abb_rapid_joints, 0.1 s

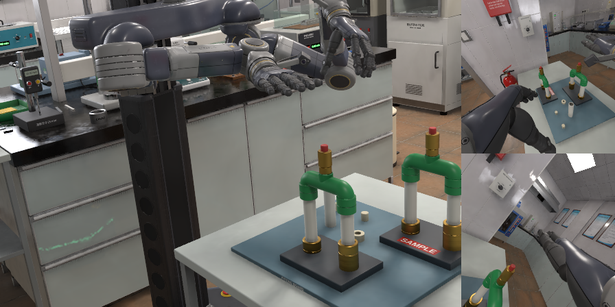R joints 40 103 -92 108 28 -101 99, 575 -244 309, 51 -36 -78, 63 -46 62, 30, tips 55 104 74, 26 143 97, 4 154 102, -17 142 101, -40 123 85. L joints 37 71 -38 109 68 -98 47, 473 98 326, -1 -43 -90, -97 21 -9, 96, tips 15 12 123, 21 -106 124, 4 -106 125, -13 -107 122, -28 -104 102. Torso joints 525. Base. Camera 1196 -1114 629, -64 70 -33, 76 65 -10
T_ROB_R: MoveAbsJ [40.0,103.2,-91.6,108.4,27.9,-101.2,99.2], vmax, fine, tool0;
T_ROB_R: g_MoveTo 29.6;
T_ROB_R: Set_thumb [55.3,103.8,74.0];
T_ROB_R: Set_index [26.3,143.2,96.7];
T_ROB_R: Set_middle [4.2,153.7,102.0];
T_ROB_R: Set_ring [-17.1,142.1,101.2];
T_ROB_R: Set_little [-40.1,122.6,85.4];
T_ROB_L: MoveAbsJ [36.6,71.3,-38.3,109.2,68.3,-97.6,46.9], vmax, fine, tool0;
T_ROB_L: g_MoveTo 96.0;
T_ROB_L: Set_thumb [15.1,12.0,123.1];
T_ROB_L: Set_index [21.1,-105.6,124.2];
T_ROB_L: Set_middle [4.0,-106.2,125.3];
T_ROB_L: Set_ring [-12.5,-106.9,121.5];
T_ROB_L: Set_little [-28.1,-104.4,102.2];
Set_torso [525.4];
Set_base [0.0,0.0,0.0];

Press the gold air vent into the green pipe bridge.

T_ROB_R: MoveAbsJ [41.1,102.8,-89.2,113.9,28.6,-106.2,99.2], vmax, fine, tool0;
T_ROB_R: g_MoveTo 30.0;
T_ROB_R: Set_thumb [55.1,103.8,74.1];
T_ROB_R: Set_index [26.3,142.9,97.3];
T_ROB_R: Set_middle [4.4,153.1,102.1];
T_ROB_R: Set_ring [-17.5,145.5,96.4];
T_ROB_R: Set_little [-40.2,122.6,85.4];
T_ROB_L: MoveAbsJ [36.6,71.2,-38.4,109.2,68.2,-97.5,46.9], vmax, fine, tool0;
Set_base [0.3,0.0,0.0];
